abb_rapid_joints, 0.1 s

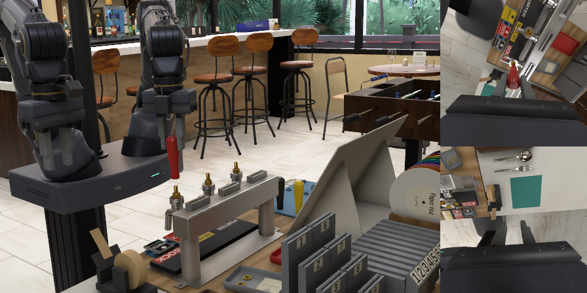R joints 1 15 -22 86 -14 73 -19, 430 -412 311, 0 0 -100, 0 -100 0, 30. L joints -52 59 -18 54 0 82 151, 477 -152 293, 0 1 -100, 94 35 0, 28. Torso joints 573. Base. Camera 1292 -952 579, -63 74 -25, 77 64 -4
T_ROB_R: MoveAbsJ [0.9,14.6,-21.8,85.9,-14.0,73.3,-18.6], vmax, fine, tool0;
T_ROB_R: g_MoveTo 29.6;
T_ROB_L: MoveAbsJ [-51.9,58.9,-18.5,53.7,0.2,82.2,150.7], vmax, fine, tool0;
T_ROB_L: g_MoveTo 28.1;
Set_torso [572.5];
Set_base [0.0,0.0,0.0];

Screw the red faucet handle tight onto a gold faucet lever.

T_ROB_L: MoveAbsJ [-51.8,59.0,-18.4,55.3,0.4,80.4,150.8], vmax, fine, tool0;
T_ROB_L: g_MoveTo 1.2;
Set_base [0.1,0.0,0.0];
